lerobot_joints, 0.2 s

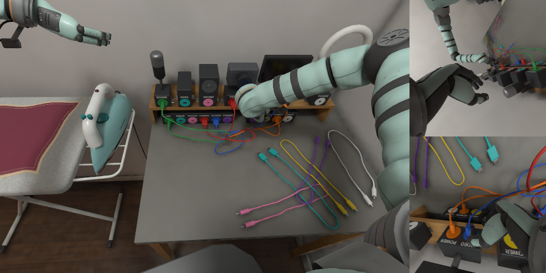R joints 90 63 -116 97 75 -84 -17, 525 -432 122, 44 -88 -17, -1 19 -98, 11, tips 14 23 91, 15 56 91, 6 37 63. L joints 84 32 -32 47 147 -100 -101, 637 46 380, 53 -66 -53, 78 63 0, 20, tips 13 -23 105, 18 -55 105, 4 -56 105. Torso joints 266. Base. Head -19 46. Camera 123 -27 606, 57 -22 -79, -32 -95 3
{"right_j1.pos": 89.9, "right_j2.pos": 63.2, "right_j3.pos": -115.8, "right_j4.pos": 97.2, "right_j5.pos": 74.6, "right_j6.pos": -83.6, "right_j7.pos": -17.4, "right_grip.pos": 14, "right_thumb_x.pos": 14.2, "right_thumb_y.pos": 22.8, "right_thumb_z.pos": 90.7, "right_index_x.pos": 14.6, "right_index_y.pos": 55.9, "right_index_z.pos": 91.4, "right_middle_x.pos": 5.6, "right_middle_y.pos": 36.9, "right_middle_z.pos": 62.7, "left_j1.pos": 83.7, "left_j2.pos": 31.9, "left_j3.pos": -31.7, "left_j4.pos": 46.7, "left_j5.pos": 147.0, "left_j6.pos": -100.2, "left_j7.pos": -101.0, "left_grip.pos": 25, "left_thumb_x.pos": 12.9, "left_thumb_y.pos": -23.0, "left_thumb_z.pos": 104.7, "left_index_x.pos": 17.7, "left_index_y.pos": -55.5, "left_index_z.pos": 105.3, "left_middle_x.pos": 3.6, "left_middle_y.pos": -55.8, "left_middle_z.pos": 105.4, "t1.pos": 266.4, "forward.pos": 0.0, "left.pos": 0.0, "turn_left.pos": 0.0, "pan.pos": -19.0, "tilt.pos": 46.5}

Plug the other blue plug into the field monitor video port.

{"right_j1.pos": 93.3, "right_j2.pos": 70.4, "right_j3.pos": -113.9, "right_j4.pos": 107.4, "right_j5.pos": 75.4, "right_j6.pos": -79.4, "right_j7.pos": -25.2, "right_grip.pos": 14, "right_thumb_x.pos": 14.4, "right_thumb_y.pos": 22.6, "right_thumb_z.pos": 90.4, "right_index_x.pos": 14.7, "right_index_y.pos": 55.6, "right_index_z.pos": 91.8, "right_middle_x.pos": 5.6, "right_middle_y.pos": 36.9, "right_middle_z.pos": 62.8, "left_j1.pos": 83.6, "left_j2.pos": 32.0, "left_j3.pos": -31.7, "left_j4.pos": 47.0, "left_j5.pos": 146.9, "left_j6.pos": -100.1, "left_j7.pos": -100.9, "left_grip.pos": 25, "left_thumb_x.pos": 12.8, "left_thumb_y.pos": -22.7, "left_thumb_z.pos": 104.8, "left_index_x.pos": 17.7, "left_index_y.pos": -55.5, "left_index_z.pos": 105.5, "left_middle_x.pos": 3.6, "left_middle_y.pos": -55.9, "left_middle_z.pos": 105.4, "t1.pos": 266.5, "forward.pos": 0.1, "left.pos": 0.0, "turn_left.pos": 0.0, "pan.pos": -19.0, "tilt.pos": 46.5}
